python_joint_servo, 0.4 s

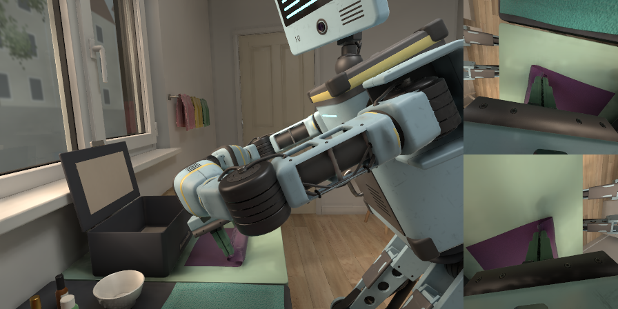R joints 90 22 -78 82 87 -101 -30, 448 -101 34, -43 0 -90, -90 0 43, 2. L joints 93 23 -82 83 90 -99 -30, 448 103 36, -43 0 -91, 91 0 -43, 2. Torso joints 408. Base. Camera 332 792 389, 13 -98 -14, -99 -13 -5
right.servo_j([1.576, 0.378, -1.362, 1.436, 1.526, -1.771, -0.520])
right.gripper.move(0.002)
left.servo_j([1.622, 0.393, -1.429, 1.447, 1.576, -1.728, -0.518])
left.gripper.move(0.002)
torso.move(0.408)
base.move(0.000, 0.000, 0.000)

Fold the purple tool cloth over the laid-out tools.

right.servo_j([1.581, 0.384, -1.366, 1.458, 1.494, -1.755, -0.507])
right.gripper.move(0.016)
left.servo_j([1.625, 0.402, -1.430, 1.470, 1.549, -1.709, -0.508])
left.gripper.move(0.017)
